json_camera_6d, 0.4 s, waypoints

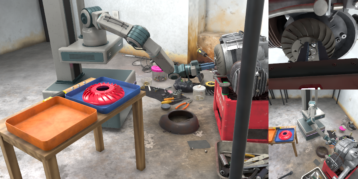R 447 -139 1637, 96 -17 -22, 13 -43 89, 21. Base. Camera 952, -6 -91 -42
{"arm": {"position": [0.447, -0.139, 1.637], "rotation": [0.249, 0.886, 0.391, 0.130, -0.430, 0.893], "gripper": 0.021}, "base": [0.000, 0.000, 0.000]}

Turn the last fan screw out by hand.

{"arm": {"position": [0.448, -0.140, 1.637], "rotation": [0.263, 0.213, 0.941, -0.118, -0.961, 0.251], "gripper": 0.021}, "base": [0.000, 0.000, 0.001]}
